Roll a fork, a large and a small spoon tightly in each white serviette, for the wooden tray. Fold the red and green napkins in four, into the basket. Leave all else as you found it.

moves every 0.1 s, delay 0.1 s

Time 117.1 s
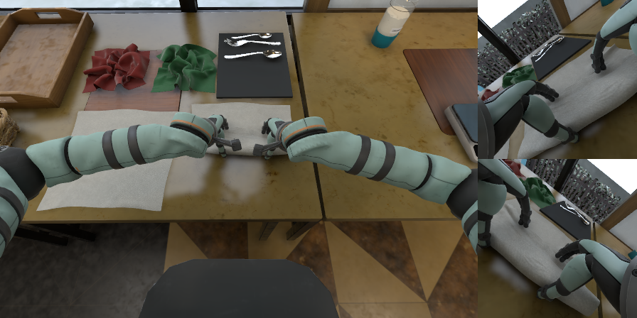C562 R524632331479598500498499600065t513501605i517578605m503578605e603590281 L496632333523597501502501400073t513503604i518418605m504418605e415585286 E500552

hold
R500499500t500504500i500495500m500495500 Lt500494500i500505500m500506500
R500500499 L500501499
Rt500504500i500495500m500495500 Lt500494500i500505500
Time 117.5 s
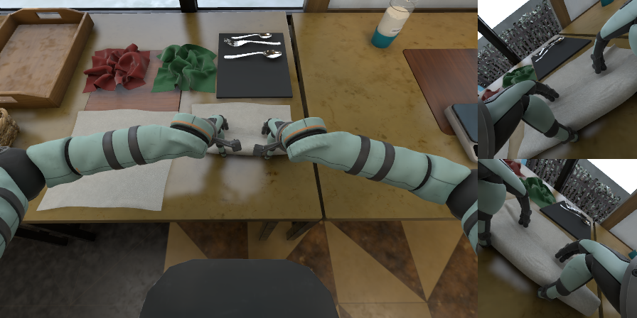C562 R524632331479598500498499600059t513503605i517574605m503575605e603590281 L496632334523597501502501400065t513499604i517422605m504420604e415586286 E500552

Rt500504500i501495500m500495501 L500501499t500495500i500505500m499506501
Rt500504500i501495500m500495501 Lt500494500i500505500m499506501
Rt500504500i500495500m500495500 Li500505500
Rt500504500i500495500m500495500 Lt500495500i500505500m500505501
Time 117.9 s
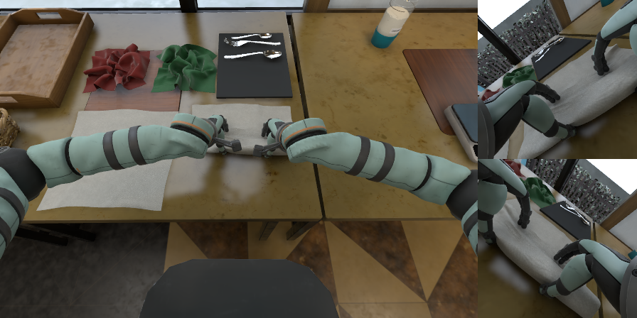C562 R524632331480598501498499600050t513507605i518568605m504570605e603590281 L496632334523597502502501400055t513493604i517428605m504423605e415586286 E500552

Rt500504500i500495500m500495500 Lt500495500i500505500m500505501
Rt500504500i500495500m500495500 Li500505500m500505501
Rt500504500i500495500m500495500 Lt500496500i500505500m499505500
Rt500504500i500495500m500495500 Lt500496500i500505500m499505500
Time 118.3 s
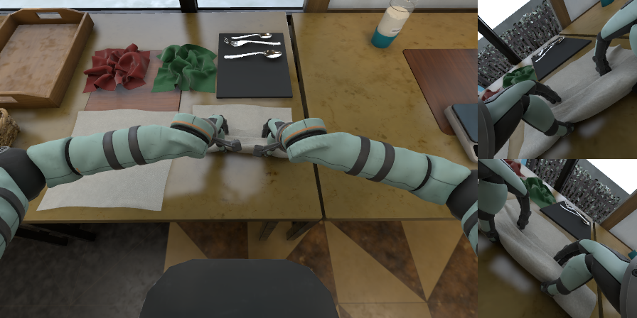C562 R524632331480598501498499600041t513511605i518563605m504565605e603590281 L496632334523597502502501400046t513489604i517434605m504426605e415586286 E500552

Rt500504500i500495500m500495500 Lt500496500i500505500m499505500
Rt500505500i500495500 Li500505500m499505501
Rt500505500i500494500m500496501 Lt500497500i500505500m500505501
Rt500505500i500494500m500496501 Lt500497500i500505500
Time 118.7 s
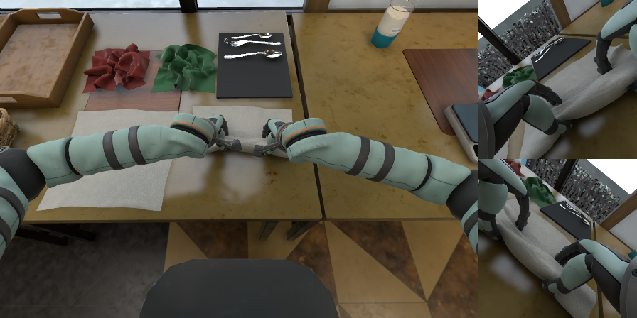C562 R524632331480598500498499600032t513514605i518558606m504561605e603590281 L496632334523597501502501400037t513485604i517440605m504431605e415586286 E500552

Rt500505500i500494500m500496501 Lt500496500i500505500m500505501
Rt500506500i500493500m500495500 Lt500496500i500505500
Rt499506500i500493500m500494500 Lt500496500i500505500m499504501
Rt499507500i500492500m500495500 Lt500496500i500506500m499504501
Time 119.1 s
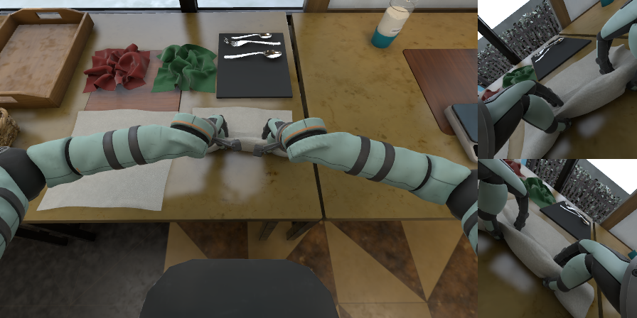C562 R524632331480598501499499600022t513519605i518551606m504556605e603590281 L496632334523597501502501400028t513481604i517446605m504435605e415586286 E500552

Rt500507499i500492499m500495500 Lt500496500i500506500m499504501
Rt500507499i500490498m500495500 Lt500496500i500506500m500504501
Rt500503499i499495498m500495500 Lt500495500i500506500m500504501
Rm500495500 Lt500495500i500506500m500504501
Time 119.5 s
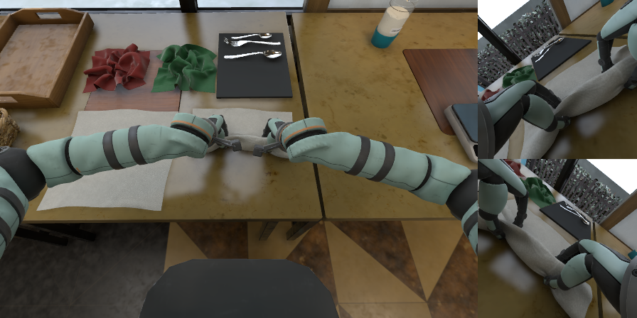C562 R524632331480598501499499600017t513520605i519549607m504550605e603590281 L496632334523597501502501400020t513478605i517452606m504439605e415586286 E500552

Rm500495500 Li500507499m500504500
Ri500496499m500495500 Lt500498499i500509498m500505500
Ri500497499m500495500 Li500505498
Rm500499500 Lm500504500
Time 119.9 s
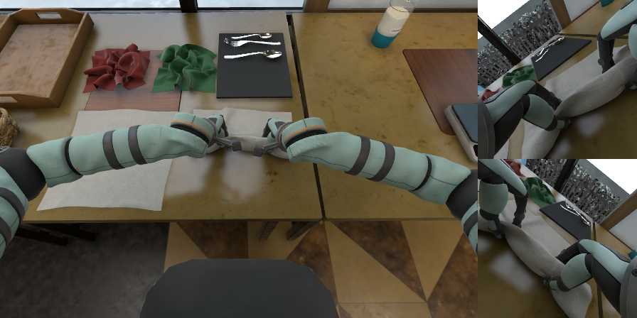C562 R524632331480598500499499600016t513519605i518548606m504546606e603590281 L496632334523597501502501400018t513480605i518454606m504444605e415586286 E500552

Rt500509498i500494498m500499499 Lm500504501
Rt500514497i499491497m500497498 Lt500496499
Rt501517496i499489496m500496498 Lm499504500
Lt500496499m499504500
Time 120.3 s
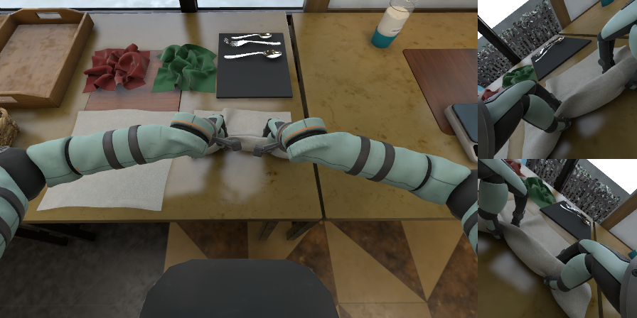C562 R524632331480598500499499600014t513520605i518548606m504545605e603590281 L496632334523597501502501400017t513482605i518457606m504448605e415585286 E500552

Lm500504501
Lm500504501
Lt500496500m500504501
Lm500505500
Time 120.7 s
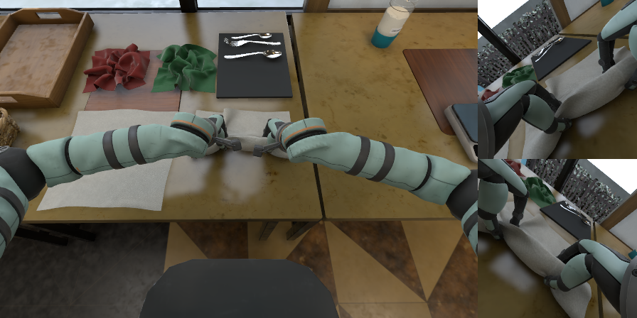C562 R524632331480598500499499600013t513521605i518548606m504545605e603590281 L496632334523597501502501400015t513483605i518458605m504453605e415585286 E500552

Lt500495500i500501500m500501500
Lt500489498i500506498m500501499
Lt501484497i499509497m500502499
Lt501481496i499511496m500503499
hold
L500501499i498512495
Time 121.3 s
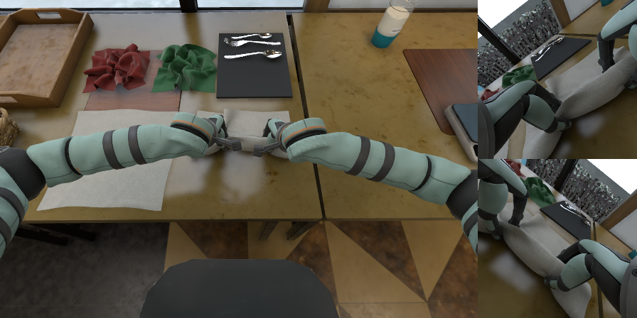C562 R524632331480598500499499600013t513521605i518548606m504545605e603590281 L496632334523597501502500400013t513482605i519458605m504456604e415586286 E500552

R499499500 Lt500481495m500502499
Lm500502499
R500498499499500500500 L500500498499500500500
R500495498495500500500 L500497497495500500500e501493505
R499492498492500500500 L500494495492500500500
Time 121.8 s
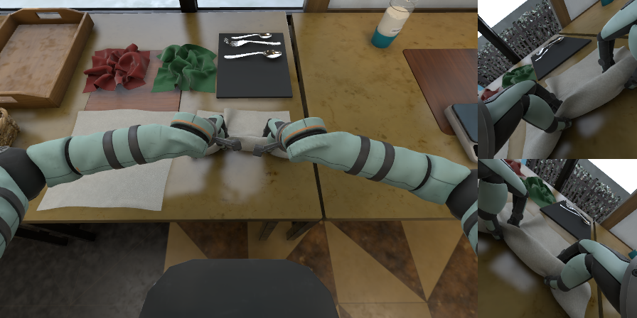C562 R524632331480598499499501600013t513521605i518548606m504545605e603589282 L496632333523597499502499400012t513482605i520459605m503457604e415584287 E500552

R499491497491500500500 L500492494491500500500
R500491495490500500500 L500491494490500500500
R500492495487500500500 L500493494487501500500
R500495495484500500500 L500495494484501500500t501482496
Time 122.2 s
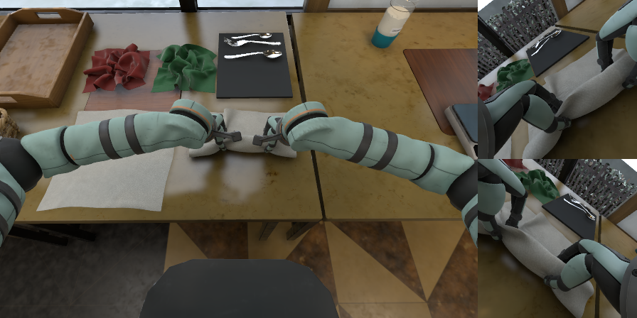C563 R524629329480597484499516599013t513521605i518547606m504545605e602585285 L496629331523596485502484401010t513481605i520459605m503457604e415580289 E500552

R500496495483500500500 L500496494483500500500m500502500
R500496495484500500500 L500496494483500500500
R500496495484500500500 L500497493483500500500t501481496
R500496494483500500500 L500497493483501500500
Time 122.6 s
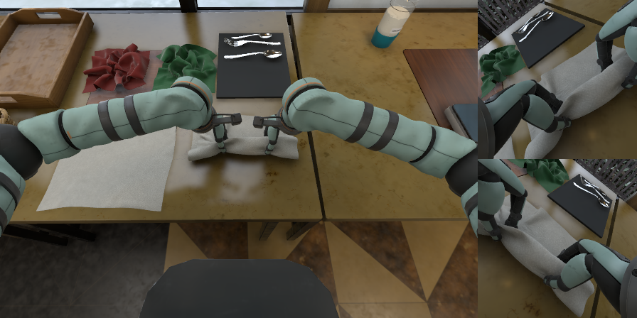C563 R524628326480590460499540592013t513521605i518547606m504545605e600581289 L496628327523589461502459409010t513481605i520459605m503457604e418576293 E500552

R500496494483500500500 L500497493483501500500m500503499
R500497494483500500500 L500496493483500500500
R500497494483499500500 L500497493483500500500t501480495
R500497495484500500500 L500498493483500500500
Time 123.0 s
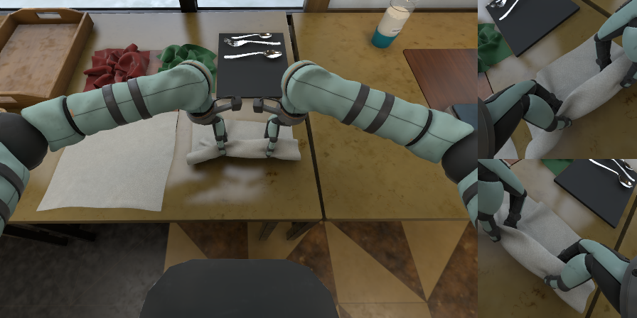C563 R524626323481576438499563578013t513521605i518547606m504545605e596577293 L496627324523576439502437422010t513481606i520459605m503458604e421574295 E500552

R500498495484500499500 L500498493484500500500
R500499495484500500500 L500499494484500499500
R500500495484500500500 L500500494484500499500
R500500495485500500500 L500500494485500500500
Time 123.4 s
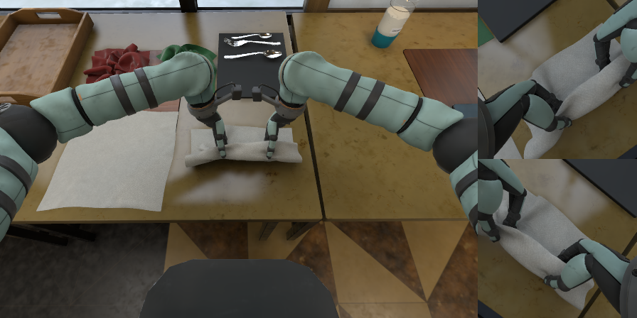C563 R524626321481559421499580560012t513521605i518547606m504545605e592575296 L496626321524558422501420441010t513481606i520459605m503458604e425573297 E500552

R500500494485500500500 L500500493485501500500
R500500494484500500500 L500500493484501499500t501484496i497509496
R500501494484500500500 L500500493484500500500t501486497i497507497m500501500
R500500495485500500500 L499501493485500500500
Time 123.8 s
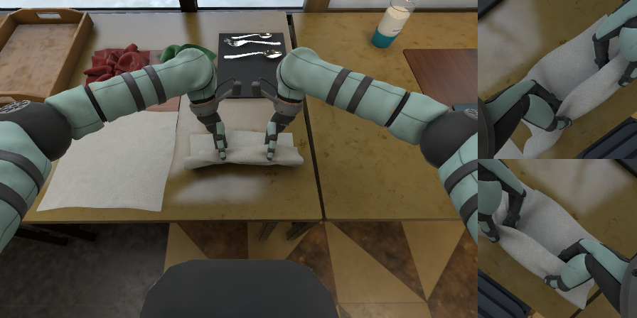C563 R524626318481538409500592539012t513522605i518547606m504545605e586575298 L496626318524537410500408462000t513474604i519464603m503459604e431573299 E500552

R500500494485500500500 L500501493485500500500t501491498i498503499
R500501494486500499500 L500500494486500500500t501490497i499504498m501501499
L500499496t501488497i499505498
R500498498498500500500 L500499497498500500500t501488496i499507496m500502499
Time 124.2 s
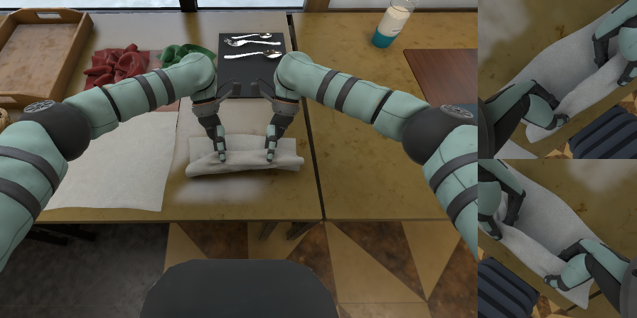C563 R524626316482518403500598518012t513522605i518547606m504545605e580575300 L496626316524517405500402482000t512473604i518462604m504459604e437574299 E500552

Lt501488496
hold
Li497507497
hold
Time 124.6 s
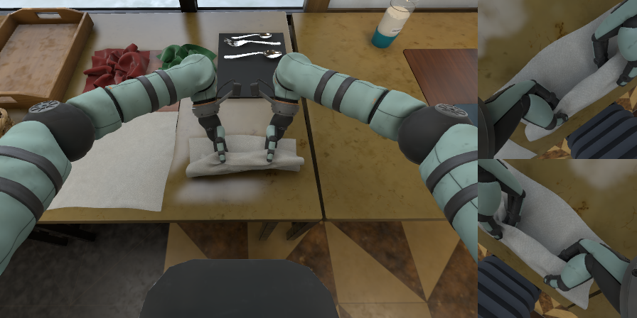C563 R524626316482517403500598518012t513522605i518547606m504545605e580575300 L496626315524517404500402483000t511471604i520463603m503460604e437575299 E500552

L499499499
L499499498
hold
hold
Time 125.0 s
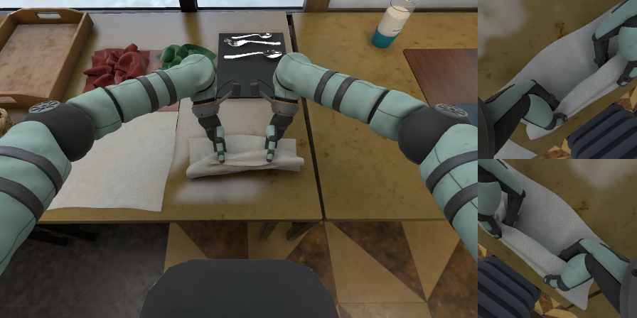C563 R524626316482517403500598518012t513522605i518547606m504545605e580575300 L496627315524517404500402483000t510471603i518463604m503460604e437575299 E500552

R500497499 L499497499
R500495499 L500495499t503493498i499503498m500498500
R500494499 L500495500t503501500i500489503m500489502
R500495499 L499495500t503509501i501482502m500485501
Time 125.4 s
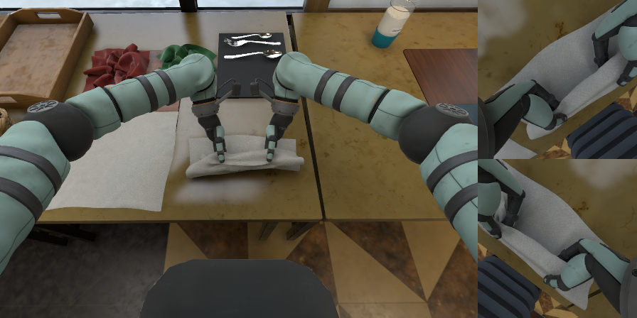C563 R524625316482517403500598518012t513522605i518547606m504545605e581574300 L496626315524517404500402483000t510471604i518463604m503459604e437574299 E500552

R500495499 L499495499t503511501i500481501m500483501
R500494499 L500495499i499479498m500488500
L500495501501500500500i499488499
L499496502502500500500i500495500
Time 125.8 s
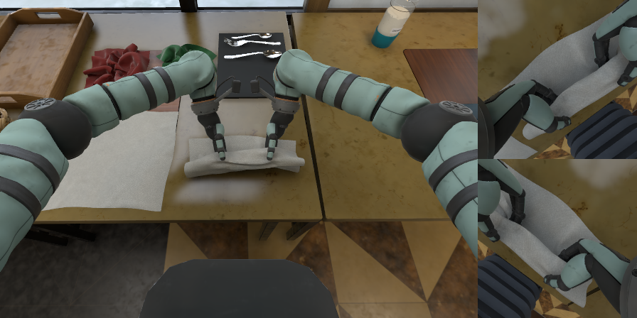C563 R524624316481517403500598518012t513522605i518547606m504545605e581573300 L496624316524517404500402482028t513481604i518441605m503441605e436573300 E500552

L498496502502500500500
L498496502503500500500
L498494505505500500500
L498492509507500500500
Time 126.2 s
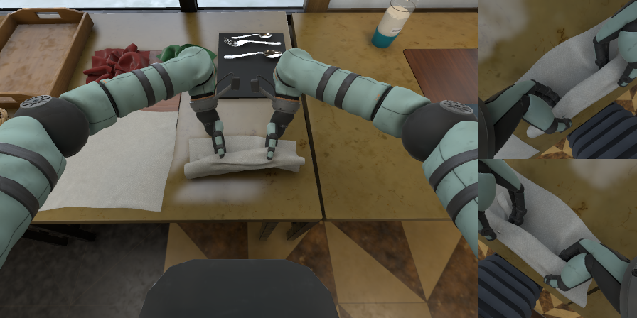C563 R524624316481517403500598518012t513522605i518547606m504545605e581574300 L495623317524521405500402478031t513482604i518439605m503439605e435572300 E500552

L497492511508500500500
L496492510507500500500
L497492510507500500500
L497491510508500500500
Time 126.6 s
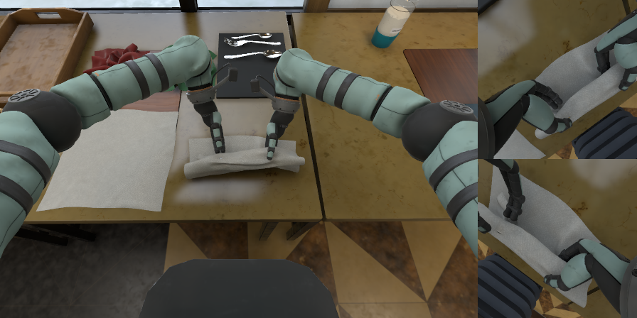C563 R524624316481517403500598518012t513522605i518547606m504545605e581574300 L494621323524531408500405468031t513482605i518439605m503439605e433569301 E500552

L497489505512500500500
L498488501515500500500
L498487499516500500500
L498487499516500500500e483497496
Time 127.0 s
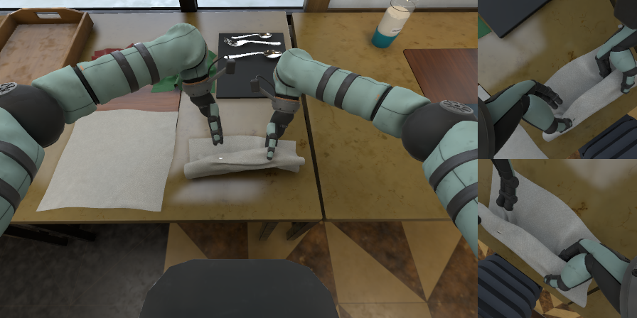C563 R524624316481517403500598518012t513522605i518547606m504545605e581574300 L493617325524548416501413450031t513482605i518439605m503439605e426566300 E500552

L498487499515500500500e485498495
L497487499515500500500
L498487499516500500500
L499488498514500500500
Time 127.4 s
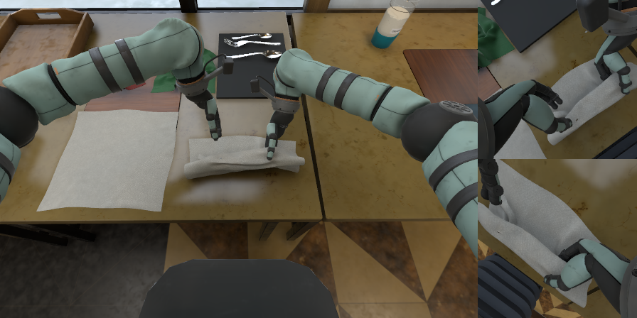C562 R524624316481517403500598518012t513522605i518547606m504545605e581574300 L492613326524567430501428431031t513482605i518439605m503439605e418564298 E500552

L499492499508500500500
L499496499503500500500
hold
hold
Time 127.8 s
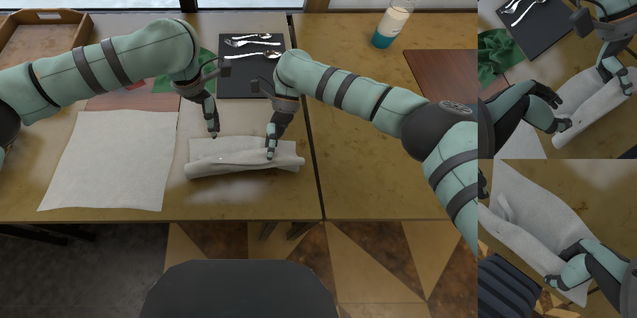C562 R524624316481517403500598518012t513522605i518547606m504545605e581574300 L492611326524575438501436423031t513482605i518439605m503439605e416563297 E500552

L501498495506500500500t500503500i500497500m500497500
L501496490513500501500t500508500i500492500m500492500
L501494488515500501500t500513500i500487500m500487500
L501494489515500500500t500512500i500488500m500488500
